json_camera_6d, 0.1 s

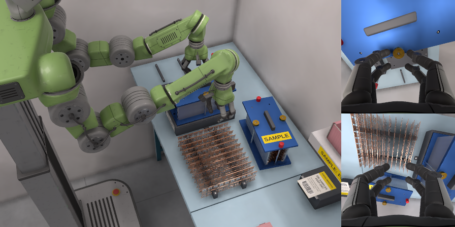R 180 -1 1368, 3 65 76, -49 -65 58, 34, tips 18 -25 146, 18 25 146, -18 25 146, -18 -25 146. L 106 -174 1569, 3 65 76, -100 6 -1, 35, tips 18 26 147, 18 -25 147, -18 -25 146, -18 25 146. Base. Camera 1278, -3 -65 -76
{"right": {"position": [0.180, -0.001, 1.368], "rotation": [-0.873, 0.387, -0.297, -0.487, -0.654, 0.579], "gripper": 0.034, "thumb": [0.018, -0.025, 0.146], "index": [0.018, 0.025, 0.146], "middle": [-0.018, 0.025, 0.146], "ring": [-0.018, -0.025, 0.146]}, "left": {"position": [0.106, -0.174, 1.569], "rotation": [0.046, 0.754, -0.655, -0.998, 0.055, -0.006], "gripper": 0.035, "thumb": [0.018, 0.026, 0.147], "index": [0.018, -0.025, 0.147], "middle": [-0.018, -0.025, 0.146], "ring": [-0.018, 0.025, 0.146]}, "base": [0.000, 0.000, 0.000]}

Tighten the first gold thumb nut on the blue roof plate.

{"right": {"position": [0.180, -0.001, 1.368], "rotation": [-0.873, 0.388, -0.296, -0.487, -0.654, 0.579], "gripper": 0.035, "thumb": [0.018, -0.025, 0.146], "index": [0.018, 0.025, 0.146], "middle": [-0.018, 0.025, 0.146], "ring": [-0.018, -0.024, 0.146]}, "left": {"position": [0.102, -0.174, 1.568], "rotation": [0.269, 0.723, -0.636, -0.963, 0.223, -0.153], "gripper": 0.034, "thumb": [0.018, 0.025, 0.147], "index": [0.018, -0.025, 0.147], "middle": [-0.018, -0.025, 0.147], "ring": [-0.018, 0.025, 0.146]}, "base": [0.000, 0.000, 0.000]}
